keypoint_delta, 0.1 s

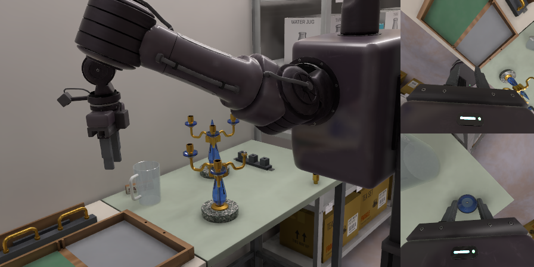R 460 623 1482, 0 100 0, 100 0 -2, 47. L -214 326 859, 1 100 0, 16 0 99, 35. Base. Camera 638, -2 30 95, 100 6 0

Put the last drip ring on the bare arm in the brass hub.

R499498500505500500496500500 L500500500500500500500500500 B500500500
